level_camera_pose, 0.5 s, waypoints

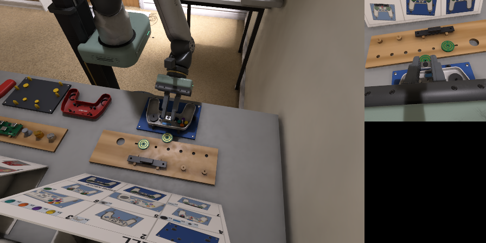R -46 529 376, -21 57 -79, -97 0 25, 19. Base. Camera 615, 0 83 55, 100 0 0
R489632344479557421403500525019 B500500500

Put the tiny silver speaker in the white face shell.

R487642350483557420402500520014
